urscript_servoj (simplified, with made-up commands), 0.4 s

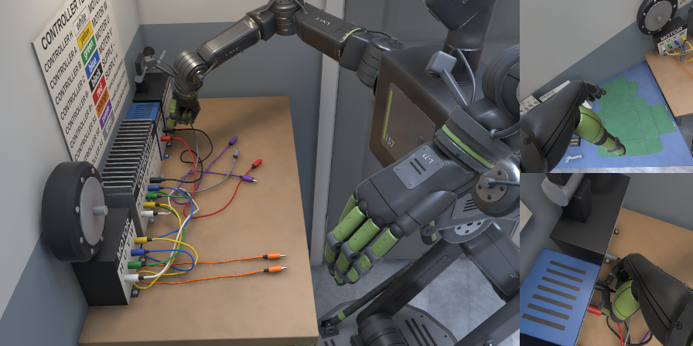R joints 107 68 -119 92 -108 75 -32, 517 -471 914, 46 23 -86, -29 -87 -39, 3, tips 16 33 106, 18 58 108, 7 46 63, -10 43 56, -22 42 50. L joints 23 120 19 117 117 -79 33, 330 333 1232, 0 0 -100, -100 0 0, 96, tips 15 12 123, 21 -106 124, 4 -106 125, -13 -107 122, -28 -104 102. Torso joints 397. Base. Camera 548 653 1634, -19 -76 -63, -97 26 -2
right: servoj([1.8665, 1.1855, -2.0802, 1.6135, -1.8852, 1.3028, -0.5655])
right: rq_move(246)
right: set_thumb([0.016, 0.033, 0.106])
right: set_index([0.018, 0.058, 0.108])
right: set_middle([0.007, 0.046, 0.063])
right: set_ring([-0.010, 0.043, 0.056])
right: set_little([-0.022, 0.042, 0.050])
left: servoj([0.3955, 2.0893, 0.3251, 2.0424, 2.0405, -1.3814, 0.5785])
left: rq_move(0)
left: set_thumb([0.015, 0.012, 0.123])
left: set_index([0.021, -0.106, 0.124])
left: set_middle([0.004, -0.106, 0.125])
left: set_ring([-0.013, -0.107, 0.122])
left: set_little([-0.028, -0.104, 0.102])
set_torso([0.397])
set_base([0.000, 0.000, 0.0000])

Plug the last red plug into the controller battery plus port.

right: servoj([1.9685, 1.1776, -2.0278, 1.7955, -1.8211, 1.6869, -0.1416])
right: rq_move(210)
right: set_thumb([0.016, 0.025, 0.106])
right: set_index([0.017, 0.069, 0.107])
right: set_middle([0.007, 0.045, 0.070])
right: set_ring([-0.010, 0.041, 0.062])
right: set_little([-0.022, 0.040, 0.055])
left: servoj([0.3938, 2.0897, 0.3253, 2.0418, 2.0402, -1.3804, 0.5781])
